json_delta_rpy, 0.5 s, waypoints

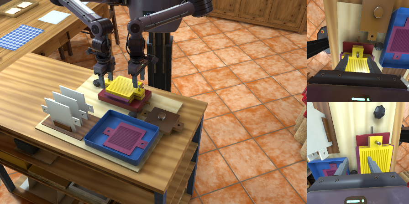R 471 -202 162, 1 0 -100, -94 35 -1, 58. L 454 -48 162, 0 0 -100, 94 -35 0, 58. Base. Camera 1584 165 1052, -74 -10 -67, -11 99 -2

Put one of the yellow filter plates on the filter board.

{"right": {"position": {"x": -85.9, "y": -23.3, "z": 0.6}, "rotation": {"roll": -0.1, "pitch": 0.7, "yaw": 0.0}}, "left": {"position": {"x": -3.0, "y": -5.8, "z": 0.4}, "rotation": {"roll": -0.2, "pitch": 0.0, "yaw": 0.0}}, "base": {"forward": 0.0, "left": -0.1, "turn_left": 0.0}}
